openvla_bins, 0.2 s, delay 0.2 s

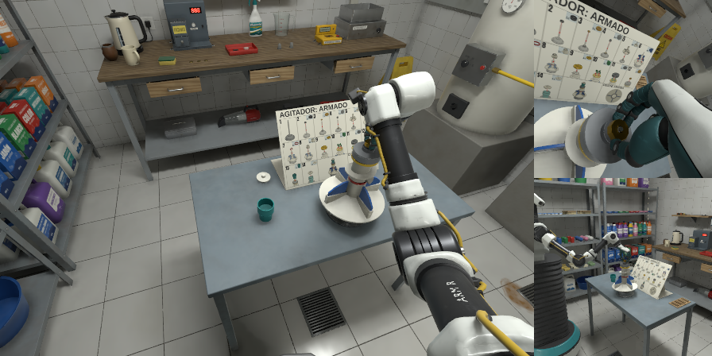R 295 -102 725, -1 72 69, 22 -67 70, 20, tips 13 28 124, 25 63 126, 6 63 125, -10 40 61, -21 40 56. Base. Head -18 42. Camera 733, 1 -72 -70

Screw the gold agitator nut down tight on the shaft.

128 128 127 126 187 183 13 129 128 128 128 128 128 128 128 128 128 129 127 128 129 127 128 128 128 128 128
